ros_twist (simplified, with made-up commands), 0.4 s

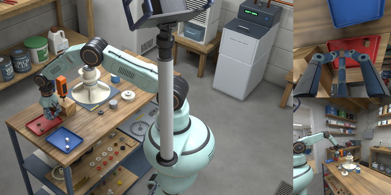R 620 60 829, 0 0 -100, 82 58 0, 7, tips 0 -14 146, 11 6 146, -6 4 143. Base. Camera -331 1098 2045, 29 -72 -63, -92 -40 3

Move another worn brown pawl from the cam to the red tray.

twist: {linear: {x: -0.002, y: 0.000, z: -0.027}, angular: {x: 0.00, y: 0.00, z: 0.00}}
gripper: {position: 0.000}
thumb: {thumb_x: 0.000, thumb_y: 0.000, thumb_z: 0.000}
index: {index_x: 0.000, index_y: 0.000, index_z: 0.000}
middle: {middle_x: 0.000, middle_y: 0.000, middle_z: 0.000}
cmd_vel: {linear: {x: 0.000, y: 0.000}, angular: {z: 0.000}}
